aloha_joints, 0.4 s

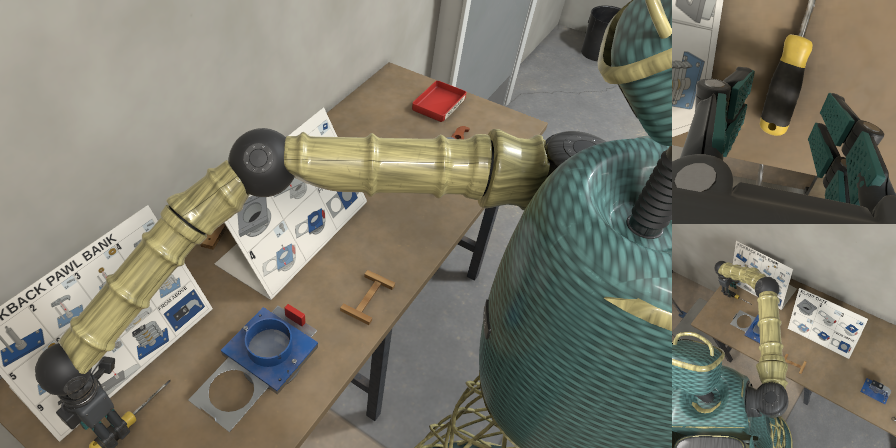R joints 94 -1 50 58 -62 -59 -11, 887 116 912, 0 0 -100, -87 49 0, 62. Torso joints 816. Base. Camera 377 542 2028, 8 -67 -74, -99 -12 0
[1.636, -0.020, 0.867, 1.004, -1.081, -1.038, -0.197, 0.55, 0.816, 0.000, 0.000, 0.000]

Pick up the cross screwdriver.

[1.584, -0.030, 0.862, 0.965, -1.104, -1.017, -0.206, 0.55, 0.814, 0.000, 0.000, 0.000]
